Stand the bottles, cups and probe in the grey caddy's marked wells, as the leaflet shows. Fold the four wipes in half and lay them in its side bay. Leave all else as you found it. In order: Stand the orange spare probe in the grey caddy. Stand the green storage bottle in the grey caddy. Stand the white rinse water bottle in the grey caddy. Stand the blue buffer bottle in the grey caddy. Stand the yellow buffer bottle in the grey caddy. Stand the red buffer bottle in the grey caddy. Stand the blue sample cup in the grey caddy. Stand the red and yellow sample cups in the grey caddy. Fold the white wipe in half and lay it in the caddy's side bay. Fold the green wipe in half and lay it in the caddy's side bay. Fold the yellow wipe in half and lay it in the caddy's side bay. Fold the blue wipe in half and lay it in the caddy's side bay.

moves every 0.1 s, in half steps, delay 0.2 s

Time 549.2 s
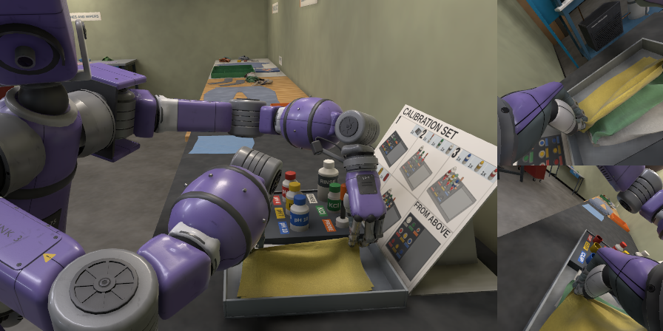C521 R496603410500600499496501600000t513542624i521548625m506552626r487547622e465564323 L551603412500599513496487599000t513459624i521451625m503451626r488453621e498555478

R499520513 L499520513
R499520513 L499520513
R499520513 L499520513
R500518510 L500518510e496500505
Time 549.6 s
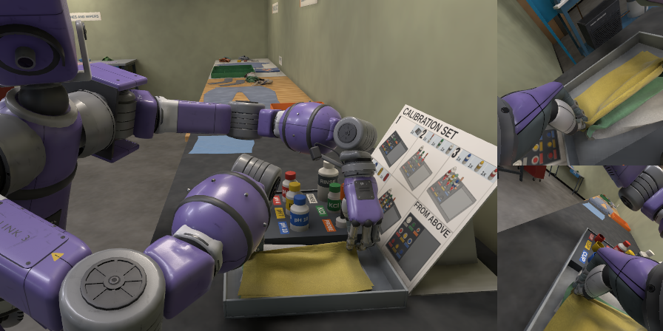C521 R496607413500600500496500600000t513542624i521548625m506552626r487547622e466565325 L551607415500599514496486599000t513459624i521451625m503451626r488453621e497557480

R499514508 L500512507
L501508504
R500504503
hold
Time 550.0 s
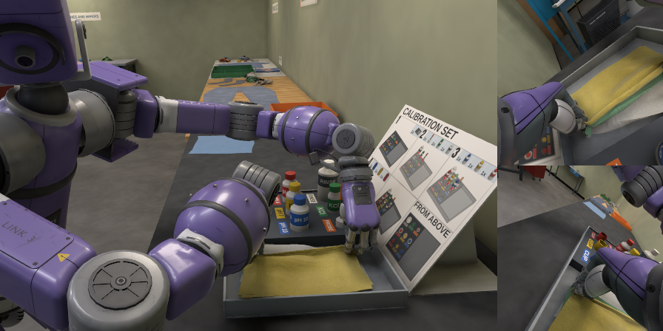C521 R496611415500600500496500600000t513542624i521548625m506552626r487547622e466567327 L551610417500599514496486599000t513459624i521451625m503451626r488453621e496557481

L501500502
hold
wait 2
Rt507538478i497479488m499486492r500501500 Lt507464479i497524487m503512493r500499500
Rt504520490i499492496m499496496r500507500 Lt505480491i499509496m502502497r500493501
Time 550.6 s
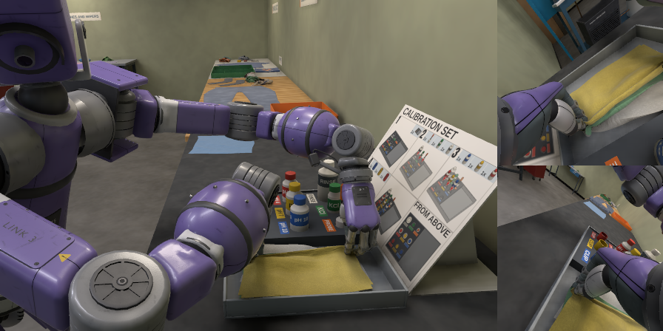C521 R496611416500600500496500600000t513542624i521548625m506552626r487547622e466567327 L551611418500599514496486599000t513459624i521451625m503451626r488453621e496558481

Rt502498498i500507499m498505498r500511500 Lt503502499i500492500m501490499r500488501
Rt501490500i501514501m496509499r500514501 Lt502510501i499489500r500488500
Rt503488501i499515501m498509500r500509500 Lt502512501i498487499m501488499r500491499
Rt502489501i499511500 Li499491500m501493501r500495500
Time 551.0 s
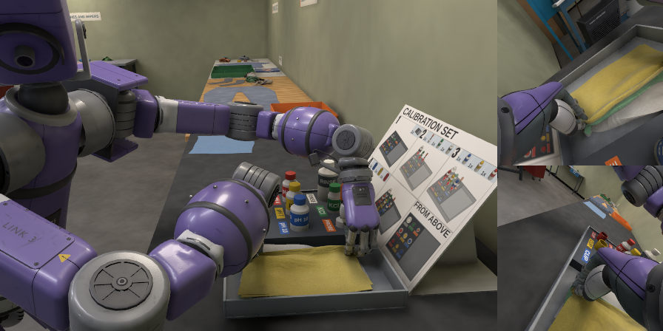C521 R496611416500600500496500600000t513541623i522552624m505556625r487555622e466567327 L551611418500599514496486599000t514459623i522446626m503445625r488444622e496558481

Rt500496501i499503500m500501500 Lt500503500i500497500
Rt499500500i500499500m500499500 Li500501500m500500501
Rt500502500
Li500501500
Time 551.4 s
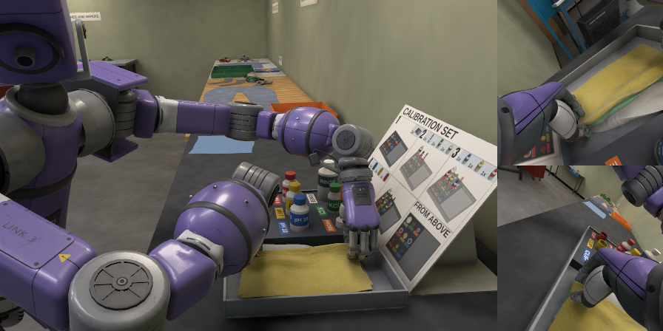C521 R496611416500600500496500600019t515530624i521564625m504563625r487562621e466567327 L551611418500599514496486599018t515469624i521436625m504437626r488438622e496558481

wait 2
R500496503 L498496501
R500490503 L500490503
R500486503 L501486504
R500484503 L498484504
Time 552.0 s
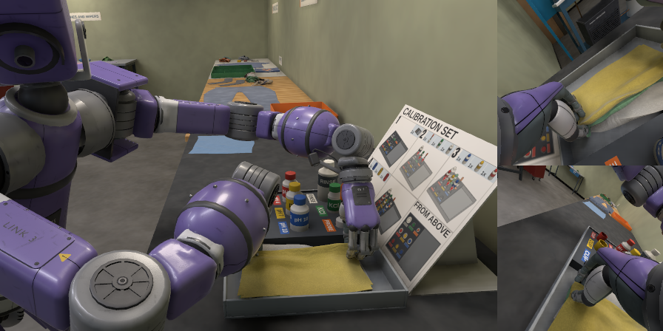C521 R496611416500600500496500600016t515532624i521562625m504562625r487562621e466567327 L550611418500599514496486599016t515469624i521438625m504438626r488437622e496558481

R501482504 L498482504
R501482504 L498482501
R501482502 L497480500
R500478497 L496478498
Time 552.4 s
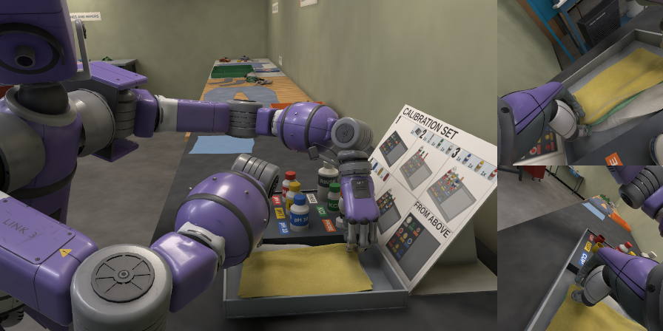C521 R496607417500600500496500600016t515532624i521562625m504562625r487562621e466566328 L550607419500599514496486599016t515469624i521438625m504438626r488437622e496556483

R502474496 L495474496
R502472496 L495472496
R502476496 L496476495
R502484496 L498484497
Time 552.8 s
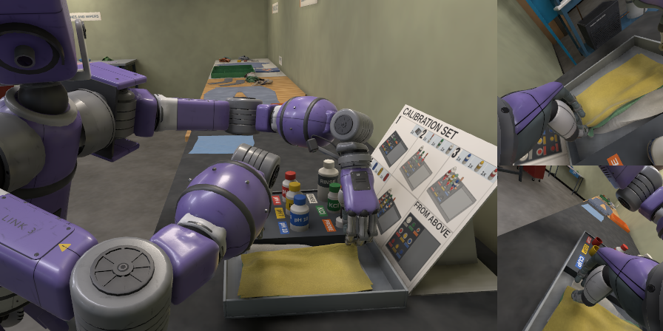C521 R497603416500600500496500600016t515532624i521562625m504562625r487562621e467564327 L549603418500599514496486599016t515469624i521438625m504438626r488437622e496555483

R503490498 L499490498
R502494499 L499494498
hold
hold
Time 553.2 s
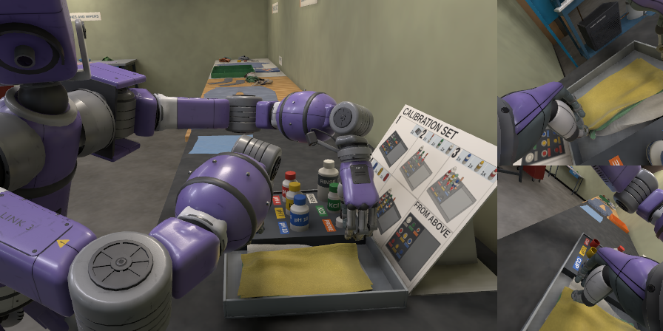C521 R497599416500600500496500600016t515532624i521562625m504562625r487562621e468562327 L549599418500599514496486599016t515469624i521438625m504438626r488437622e496553483

hold
R499492498 L500494500
R498484497 L499486498
R496472495 L498474497
R494464492 L496466495
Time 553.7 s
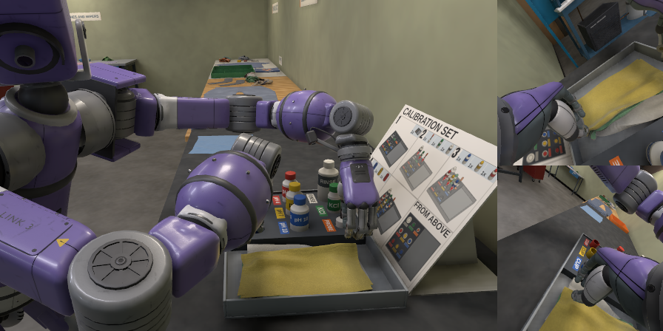C521 R497598416500600500496500600016t515532624i521562625m504562625r487562621e468561327 L549598418500599514496486599016t515469624i521438625m504438626r488437622e496553483

R492456489 L498460494
R491456487e501472484 L495460494e503478498
R485456483500502500500 L494456492496502501500
R482458479500504500500 L492456493493504500500
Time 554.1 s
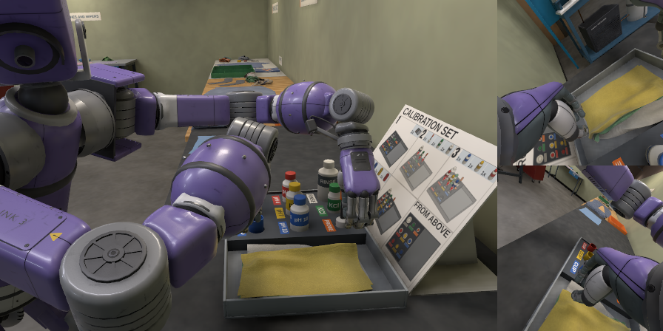C521 R495590414500600500496500600016t515532624i521562625m504562625r487562621e468558325 L548591417500599514496486599016t515469624i521438625m504438626r488437622e497551483

R478458477500506500500 L491454492488506501500
R476462478500506500500 L490458493488508501500
R475464476501506502500 L490460493488508501500
R476466478501506502500 L491462494488506501500
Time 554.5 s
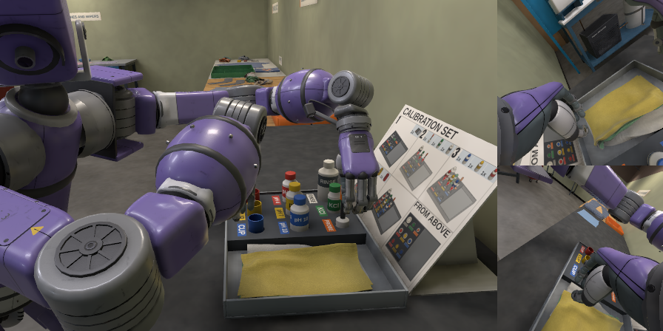C521 R492582410500600500500500600016t515532624i521562625m504562625r487562621e467553321 L547582415500600508499492600016t515469624i521438625m504438626r488437622e497548483

R483476483 L494474495490504500500
R490484490500502500500 L495484496
R496492495 L497494500498502501500
L499496498498502501500
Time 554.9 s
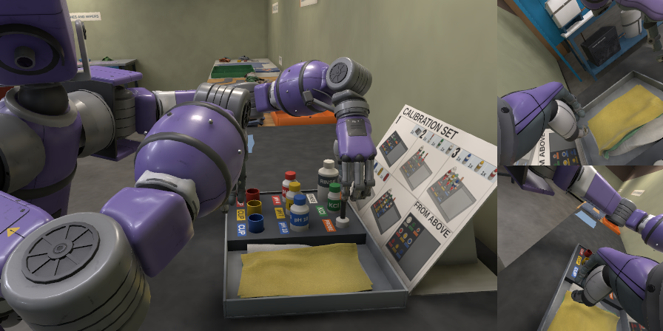C521 R487576405500600500503500600016t515532624i521562625m504562625r487562621e464550316 L545576413500600501503499600016t515469624i521438625m504438626r488437622e496547484

hold
R500500500
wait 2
Lt500497500i500490500m500490499r500489500
Li500484502m500488501r501485502
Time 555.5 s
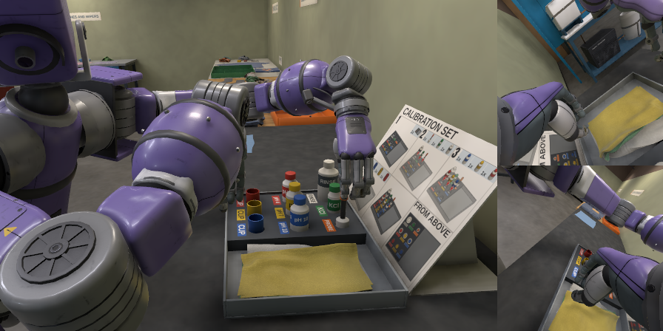C521 R487575405500600500503500600016t515532624i521562625m504562625r487562621e464550315 L545575413500600500504500600016t515469624i521438625m504438626r488437622e496547484

Li500482502m500485502r501482503
Li500482500m500484502r500482501
Li500482499m500485501r500484499
Li500485498m500486499r499486498
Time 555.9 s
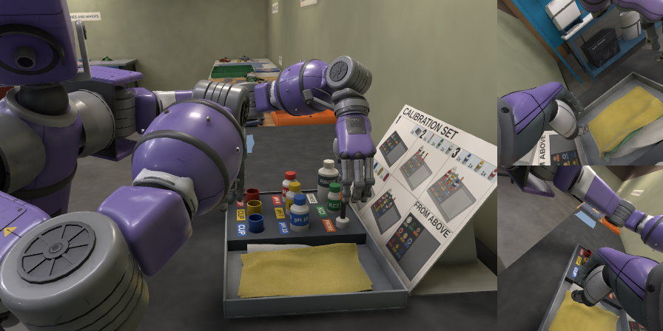C521 R487575405500600500503500600016t515532624i521562625m504562625r487562621e464550315 L545575413500600500504500600029t515466624i521420627m504423627r488420625e497547484

Li500490499m500487498r500488498
Li500494499m500489498
Lr500496499
hold
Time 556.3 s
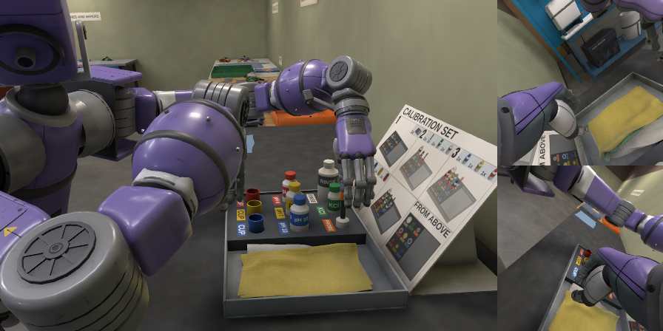C521 R487575405500600500503500600016t515532624i521562625m504562625r487562621e464550315 L545575413500600500504500600047t515466624i521403625m504405626r488402622e497547484

hold
hold
Rt500502500i500510500m500510500r501511500
Ri499517502m500512501r501515502
Rt500502500i499518502m500515502r501518503
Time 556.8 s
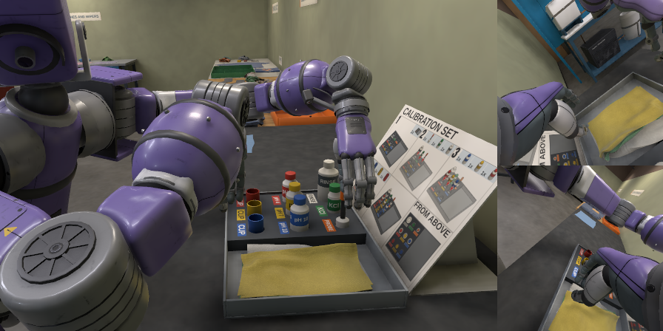C521 R487575405500600500503500600016t515532624i521563625m504562625r487563621e464550315 L545575413500600500504500600050t515466624i521401625m504400625r488400622e497547484

Ri500518500m500516502r500518501
Ri500518499m500515501r500517500
Ri501516498m500514499r499515498
Ri500510499m500513498r499512498
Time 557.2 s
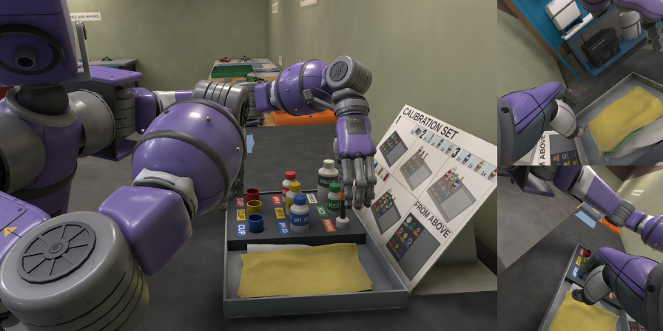C521 R487575405500600500503500600032t515534624i520582627m504579627r488582624e464550315 L545575413500600500504500600050t515466624i521401625m504400625r488400622e496547484

Ri500505499m500511498
Rr500504499
hold
hold
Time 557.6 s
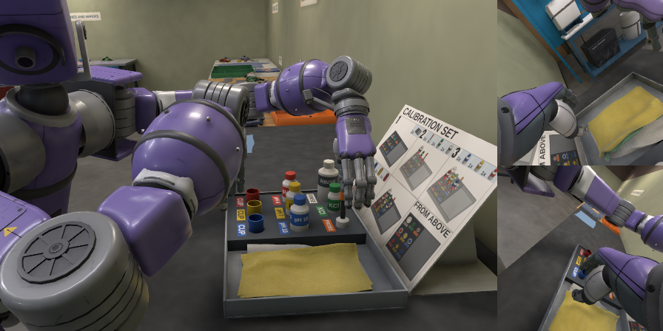C521 R487575405500600500503500600049t515534624i521599625m504598626r487599622e464550315 L545575413500600500504500600050t515466624i521401625m504400625r488400622e496547484

Rm500501500
B499501500
B499503500
B498505500
B496507500
B495508500
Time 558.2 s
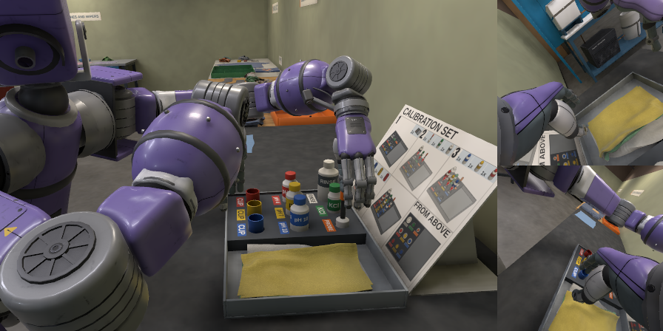C521 R487575405500600501503499600051t515534624i521599625m504600625r487600622e464550316 L544575413500600500504500600050t515466624i521401625m504400625r488400622e496547484

B494510500
B493512500
B492514500
B491516500
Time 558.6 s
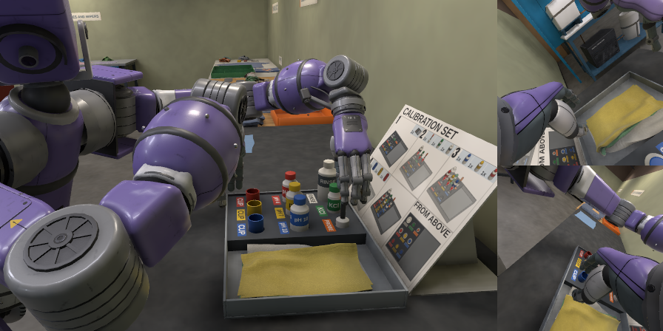C521 R486575409500600501503499600051t515534624i521599625m504600625r487600622e463550319 L544575417500600500504500600050t515466624i521401625m504400625r488400622e496547488

B490518500
B489520500
B488521501
B487523501
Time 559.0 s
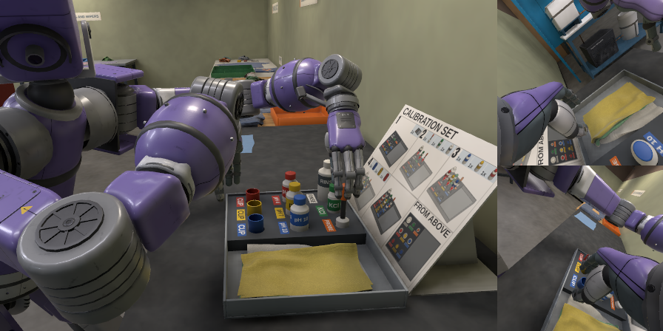C521 R485575416500600501503499600051t515534624i521599625m504600625r487600622e462550326 L542575424500600500504500600050t515466624i521401625m504400625r488400622e494547495

B487525500
B486527500
B485527500
B483529500
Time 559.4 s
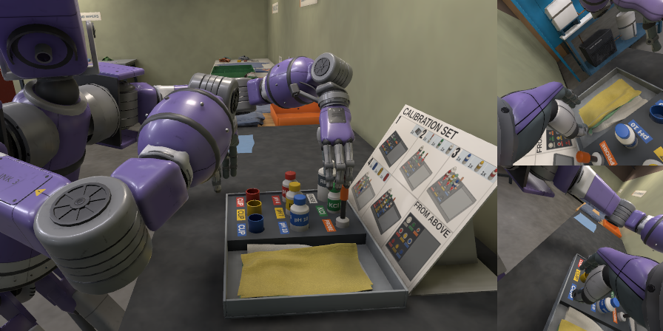C521 R483575425500600501503499600051t515534624i521599625m504600625r487600622e460550337 L540575433500600500504500600050t515466624i521401625m504400625r488400622e492547506

B482530500
B482532500
B482533501
R500500500 B481535501
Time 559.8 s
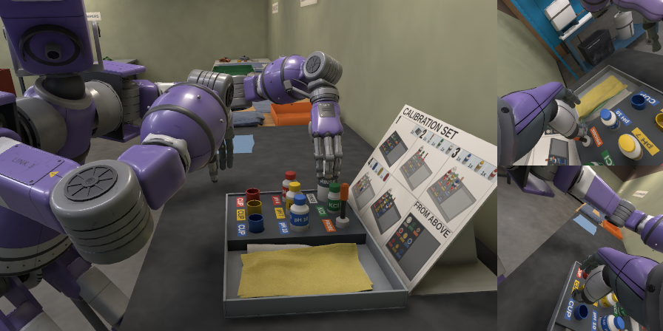C521 R480575440500600501503499600051t515534624i521599625m504600625r487600622e457550350 L537575448500600500504500600050t515466624i521401625m504400625r488400622e489547519

B480536500
B479538500
B478538500
B478539501
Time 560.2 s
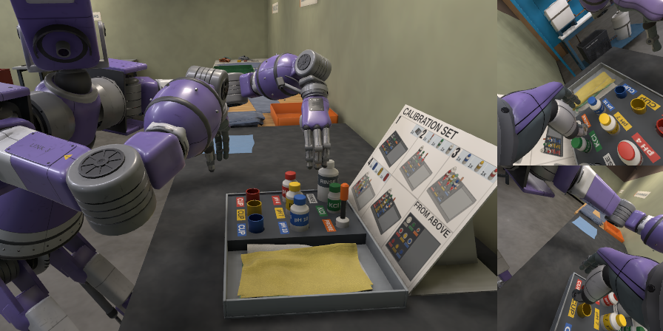C521 R477575456500600501503499600051t515534624i521599625m504600625r487600622e454550366 L535575464500600500504500600050t515466624i521401625m504400625r488400622e486547535

B478539500
B477541500
B477541500
B477542501
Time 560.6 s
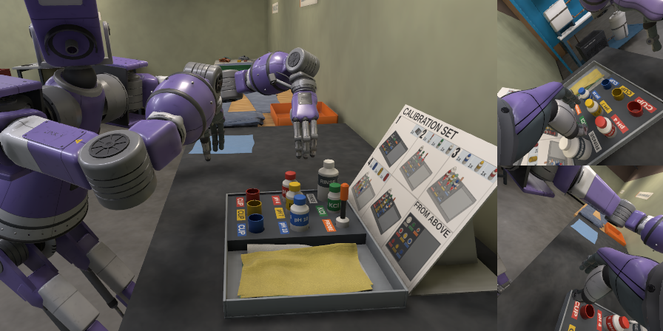C521 R473575474500600501503499600051t515534624i521599625m504600625r487600622e450550384 L531575482500600500504500600050t515466624i521401625m504400625r488400622e482547553

B477542501
B476543500
B476543500
B476543500
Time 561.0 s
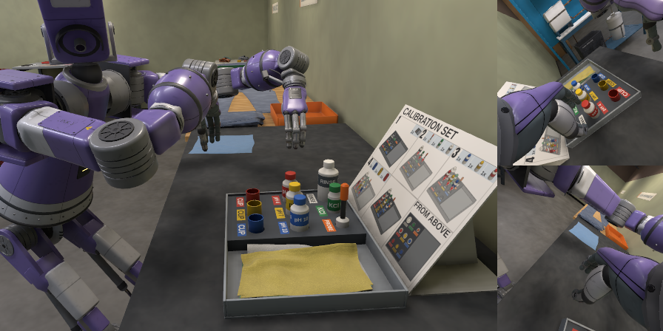C521 R469575493500600500503500600051t515534624i521599625m504600625r487600622e447550403 L527575501500600500503500600050t515466624i521401625m504400625r488400622e478547572

B475544501
B475544501
B476544501
L500500500 B476544500
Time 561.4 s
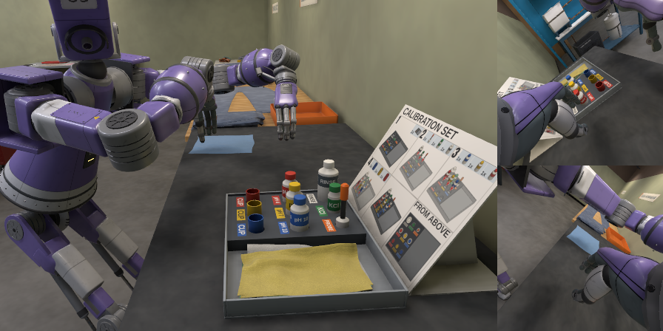C521 R465575513500600501503499600051t515534624i521599625m504600625r487600622e443550423 L523575521500600500503500600050t515466624i521401625m504400625r488400622e474547592

B476543500
B476542500
B476542500
B477542500
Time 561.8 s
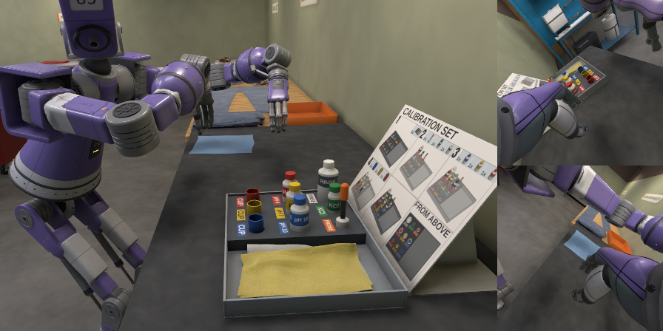C521 R461575534500600500503500600051t515534624i521599625m504600625r487600622e439550443 L519575542500600500503500600050t515466624i521401625m504400625r488400622e470547612

B477542500
B477541501
B477541501
B478540501
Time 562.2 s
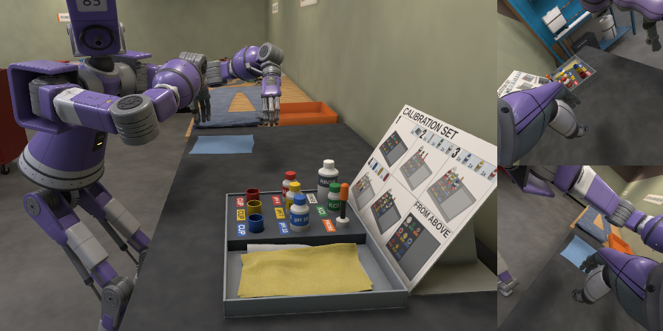C521 R457575553500600500503500600051t515534624i521599625m504600625r487600622e435550463 L515575561500600500503500600050t515466624i521401625m504400625r488400622e466547632

B478539500
B479538500
B479537500
B480535500
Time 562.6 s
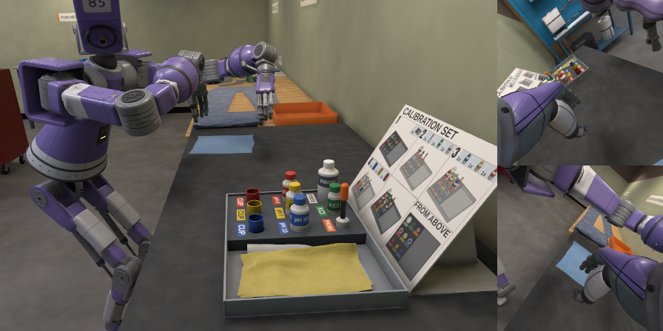C521 R454575569500600500502500600051t515534624i521599625m504600625r487600622e431550481 L511575578500600500503500600050t515466624i521401625m504400625r488400622e462547650

B480535500
B482533500
B482532501
B483531501
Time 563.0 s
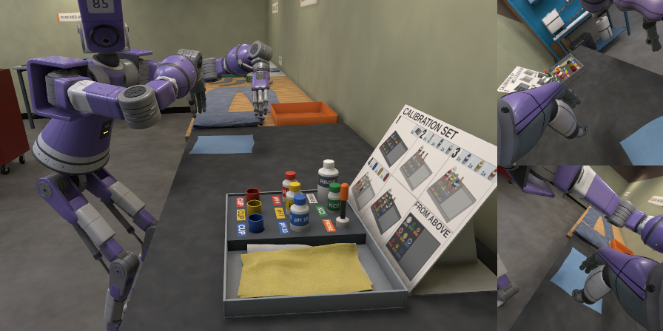C521 R450575588500600500502500600051t515534624i521599625m504600625r487600622e427550498 L507575597500600500503500600050t515466624i521401625m504400625r488400622e458547667

B484529500
B485528500
B485526500
B486525500
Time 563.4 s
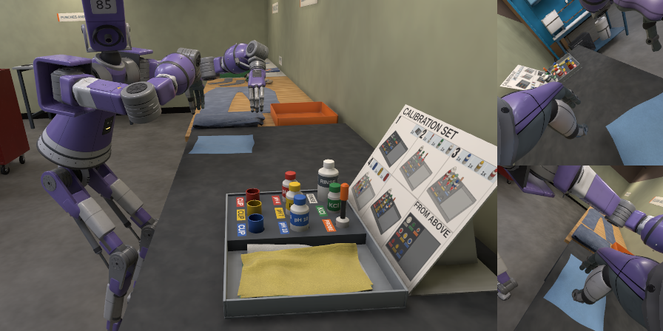C521 R447575602500600500502500600051t515534624i521599625m504600625r487600622e425550512 L504575611500600500503500600050t515466624i521401625m504400625r488400622e455547681

B487523500
B488522500
B489520501
B490518500
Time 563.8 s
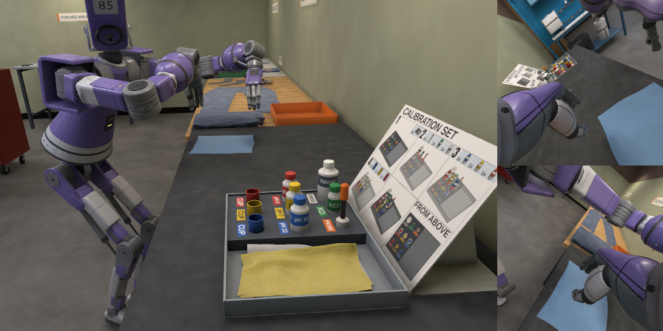C521 R444575614500600500502500600051t515534624i521599625m504600625r487600622e422550523 L502575622500600500503500600050t515466624i521401625m504400625r488400622e453547693

B491516500
B492514500
B493512500
B494510500
